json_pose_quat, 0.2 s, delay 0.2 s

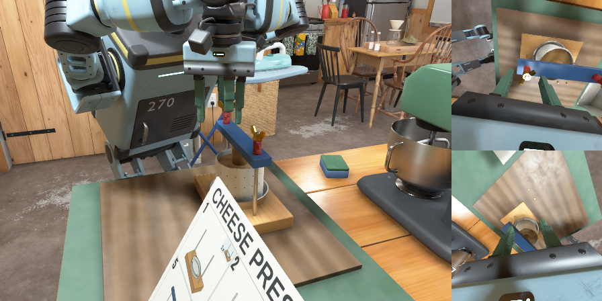R 616 -209 282, -2 -1 -100, -70 -72 2, 52. L 457 -68 240, -1 1 -100, 90 -43 -1, 52. Base. Camera 1060 -555 476, -71 57 -42, 63 78 0
{"right": {"position": [0.616, -0.209, 0.282], "rotation": [0.008, 0.927, -0.376, -0.009], "gripper": 0.052}, "left": {"position": [0.457, -0.068, 0.240], "rotation": [0.005, -0.846, -0.533, 0.000], "gripper": 0.052}, "base": [0.000, 0.000, 0.000]}

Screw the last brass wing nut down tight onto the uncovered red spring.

{"left": {"position": [0.458, -0.067, 0.240], "rotation": [0.005, -0.539, -0.842, 0.000]}}
